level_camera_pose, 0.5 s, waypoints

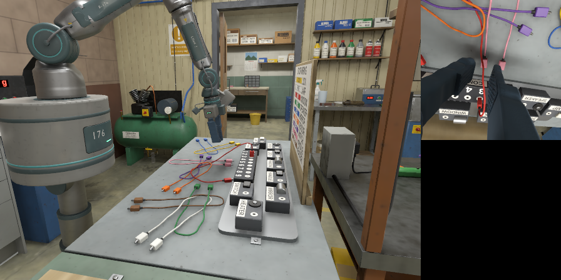R 30 258 1010, 16 99 6, 27 -10 96, 25. Base. Camera 1237, 0 25 97, 100 2 0
R507565503516599506527490596025 B500500500

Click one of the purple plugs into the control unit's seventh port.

R496570510492587548581478554025
